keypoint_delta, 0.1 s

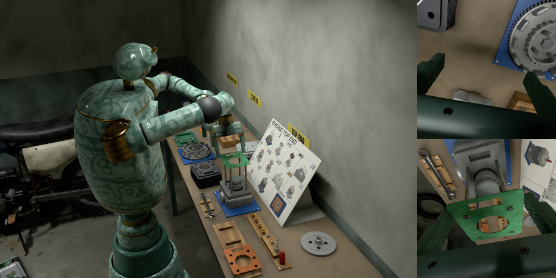R 47 765 1391, 11 93 -36, 96 -1 28, 99. L -50 842 1674, 1 100 -1, -35 1 94, 110. Base. Camera 976, -3 45 89, 100 6 0

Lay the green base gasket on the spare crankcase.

R500519499506501502495501499 L500500500
